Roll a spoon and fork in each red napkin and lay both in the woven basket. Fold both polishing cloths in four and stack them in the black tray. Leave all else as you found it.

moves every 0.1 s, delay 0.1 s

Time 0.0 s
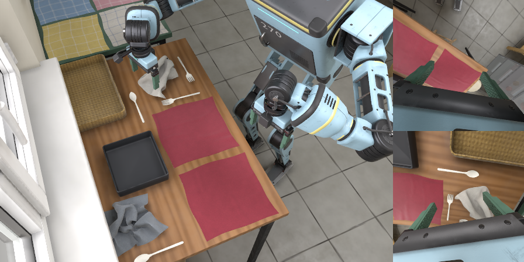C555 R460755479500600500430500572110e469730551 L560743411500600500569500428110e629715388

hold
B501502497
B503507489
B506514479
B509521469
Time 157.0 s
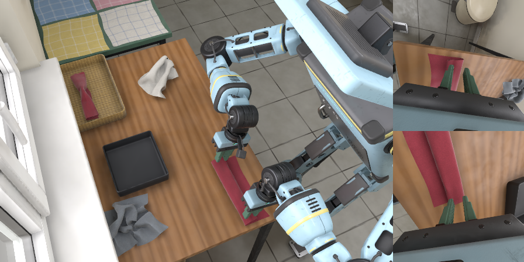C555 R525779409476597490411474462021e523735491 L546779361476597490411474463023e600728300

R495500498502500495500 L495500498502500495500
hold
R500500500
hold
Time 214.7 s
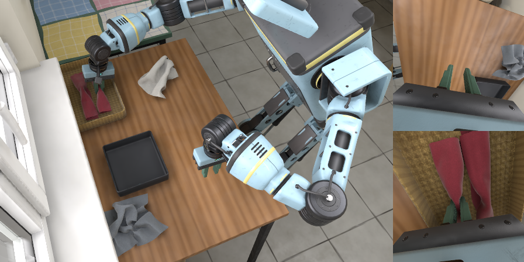C555 R409787491482598493410481462009e482726540 L515759386492600497408491462026e582714342

hold
hold
hold
hold
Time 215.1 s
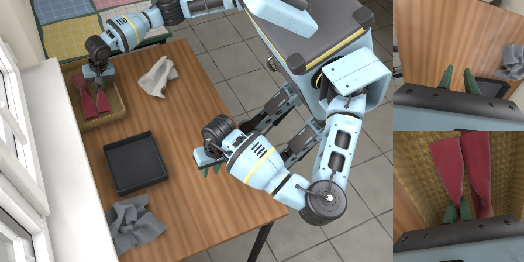C555 R409787491482598493410481462009e482726540 L515759386492600497408491462026e582714342

hold
hold
hold
hold
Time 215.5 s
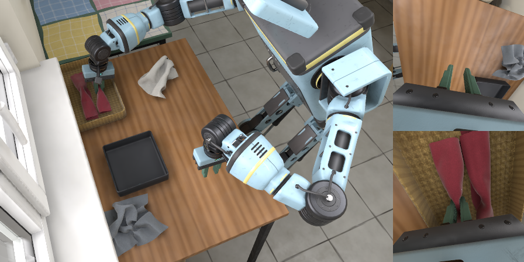C555 R409787491482598493410481462009e482726540 L515759386492600497408491462026e582714342

hold
hold
hold
hold
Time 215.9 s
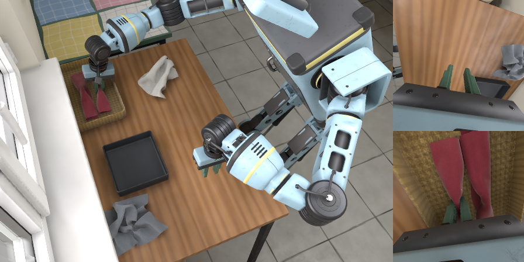C555 R409787491482598493410481462009e482726540 L515759386492600497408491462026e582714342

hold
hold
R500500500500500500531
hold
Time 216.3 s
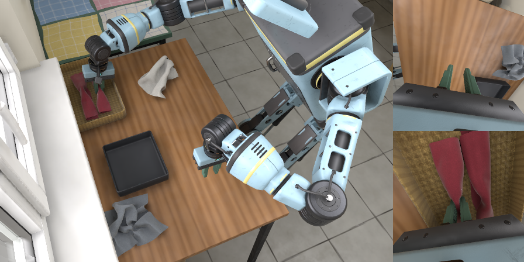C555 R409787491482598493410481462009e482726540 L515759386492600497408491462026e582714342

hold
hold
hold
hold
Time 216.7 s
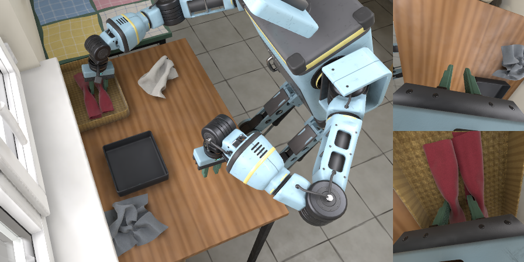C555 R409786490482598493410481462040e482725540 L515759386492600497408491462026e582714342

hold
hold
R501496501
R501488501
